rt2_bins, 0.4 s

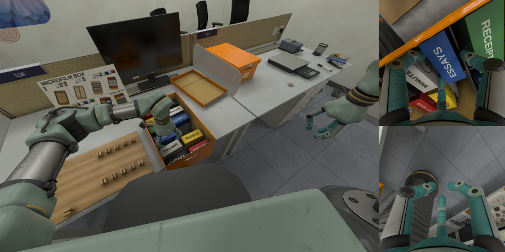R 291 -545 230, -2 1 -100, -86 -50 1, 28, tips 0 -22 147, 19 11 147, -19 11 147. L 441 34 95, 3 1 -100, 93 37 3, 74, tips 0 49 146, 38 -22 146, -37 -22 146. Base. Head -10 52. Camera 99 -16 624, 60 -10 -79, -17 -98 0

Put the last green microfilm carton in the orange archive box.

0 128 128 128 128 128 128 204 128 128 128 128 128 128 128 128 128 128 128 171 127 130 128 122 128 128 128 128 128 128 128 128 128 128 128 128 128 128
